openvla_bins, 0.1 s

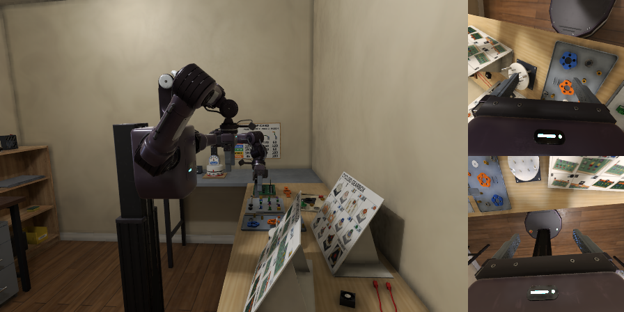R -13 34 1049, 3 99 15, -11 15 -98, 110. L 116 174 1336, -5 93 -37, -4 37 93, 110. Base. Camera 545, -3 -99 -15

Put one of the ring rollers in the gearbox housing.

128 128 128 128 128 128 255 126 129 121 133 135 128 255 128 128 128
